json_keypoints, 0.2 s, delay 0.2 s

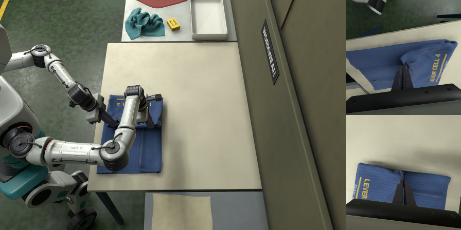R 511 -349 77, 13 -14 -98, -72 -69 0, 5. L 392 -216 78, 28 -30 -91, 73 69 -1, 2. Base. Camera 79 -908 1310, 38 36 -85, 69 -72 0
{"right": {"points": [495.3, -331.9, 194.9, 519.8, -340.1, 77.1, 502.0, -357.3, 77.2]}, "left": {"points": [358.6, -180.0, 187.2, 399.6, -208.3, 77.5, 383.8, -223.3, 77.6]}, "base": [0.0, 0.0, 0.000]}

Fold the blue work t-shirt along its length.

{"right": {"points": [505.6, -314.2, 195.0, 529.8, -322.2, 77.2, 513.7, -338.6, 77.3]}, "left": {"points": [361.9, -167.4, 186.7, 404.8, -193.5, 77.2, 389.0, -209.5, 77.1]}, "base": [2.0, 0.0, -0.042]}
